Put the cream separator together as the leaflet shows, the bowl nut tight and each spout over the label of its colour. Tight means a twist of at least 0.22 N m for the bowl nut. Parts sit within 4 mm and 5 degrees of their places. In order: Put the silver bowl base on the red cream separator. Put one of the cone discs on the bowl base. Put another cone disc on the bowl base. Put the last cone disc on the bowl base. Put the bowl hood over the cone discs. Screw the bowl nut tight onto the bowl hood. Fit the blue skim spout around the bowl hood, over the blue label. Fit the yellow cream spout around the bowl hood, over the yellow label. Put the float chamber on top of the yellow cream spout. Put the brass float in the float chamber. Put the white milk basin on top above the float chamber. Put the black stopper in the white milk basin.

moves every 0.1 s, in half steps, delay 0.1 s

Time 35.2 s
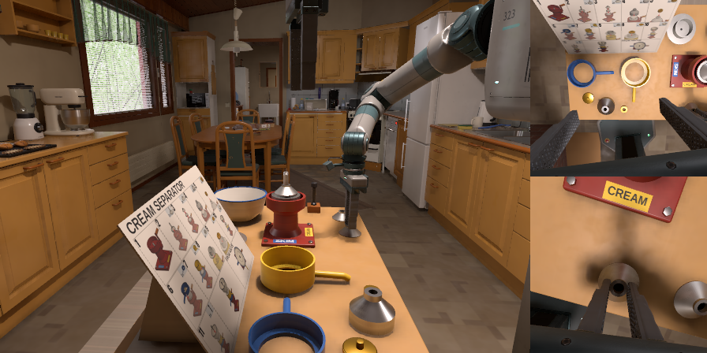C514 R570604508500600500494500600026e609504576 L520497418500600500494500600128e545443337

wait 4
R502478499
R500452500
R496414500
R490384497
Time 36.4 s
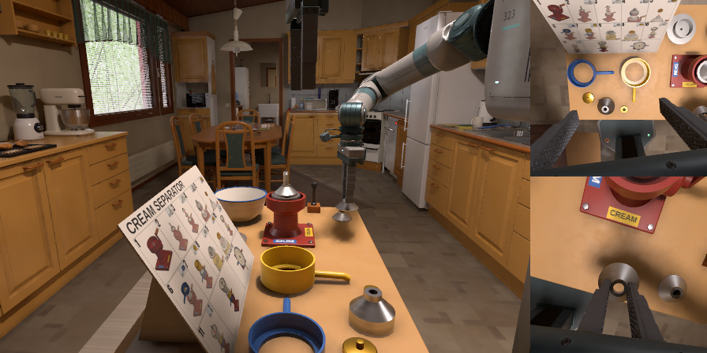C514 R566580508500600500494500600026e608495580 L520497417500600500494500600128e545443337

R416376495
R405384493
R394392493
R387396493
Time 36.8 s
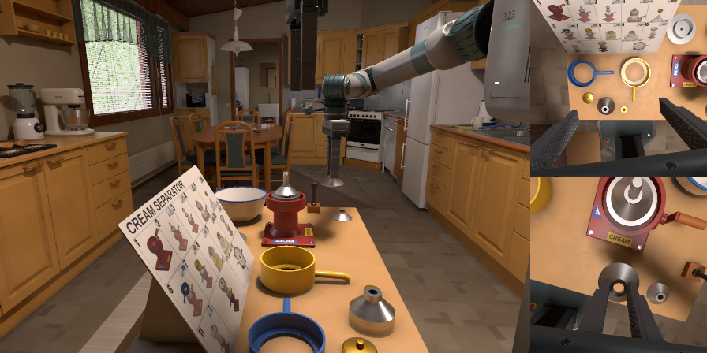C514 R550558507500600500494500600026e597488578 L520497418500600500494500600128e545443337

R386400494
R383406493
R379426492
R379456494
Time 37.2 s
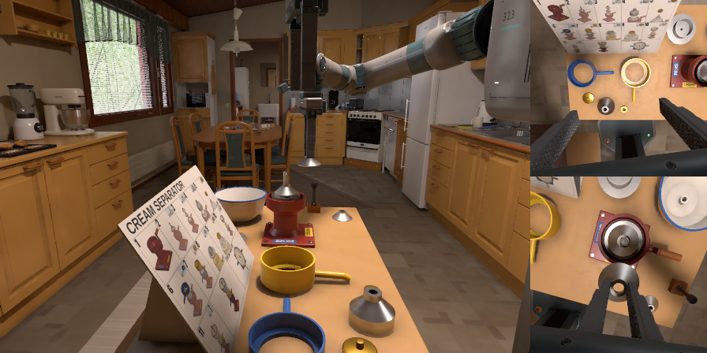C514 R533545507500600499494501600026e588487573 L520497418500600500494500600128e545443337

R407512494
R440562496
R473582498
R491576499
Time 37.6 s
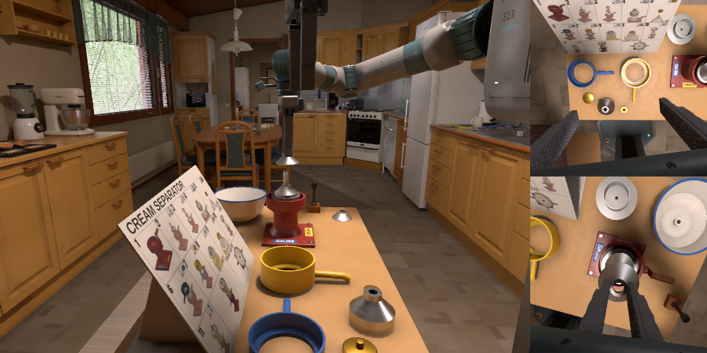C514 R518549506501600500494500600026e578491566 L520497417500600500494500600128e545443337

R500548500
hold
hold
hold
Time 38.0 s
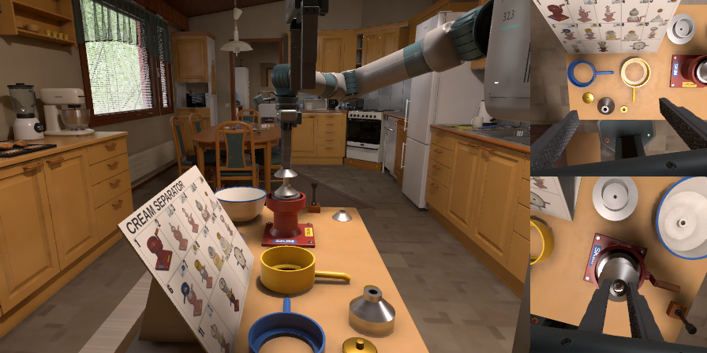C514 R518555506500600500494500600026e579493565 L520497418500600500494500600128e545443337

hold
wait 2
R503502497
R503508497
R503512497
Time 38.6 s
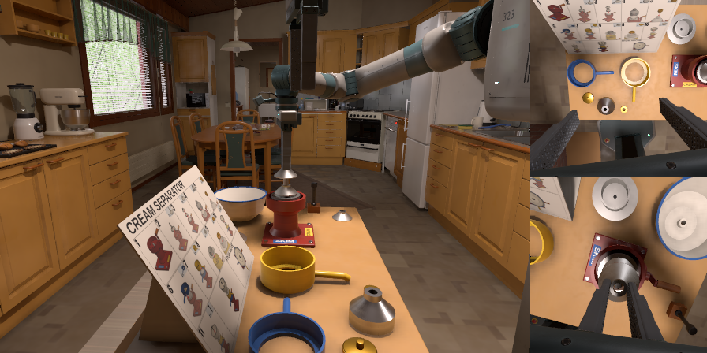C514 R518555506500600500494500600026e579493565 L520497418500600500494500600128e545443337

R503512497
R503512497
R501512497
R502512499
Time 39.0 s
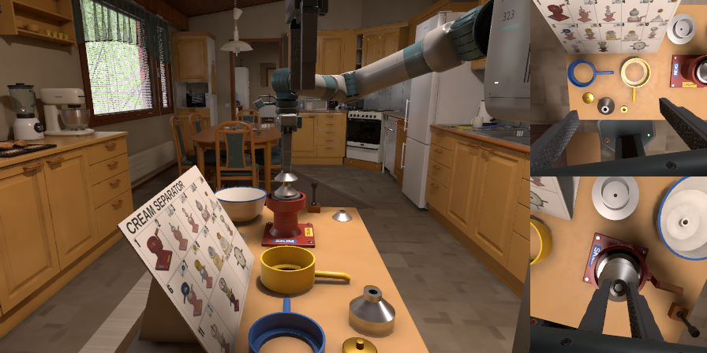C514 R518558506500600500494500600026e579494565 L520497418500600500494500600128e545443337

R502512499
R502512499
R501512497
R503512497
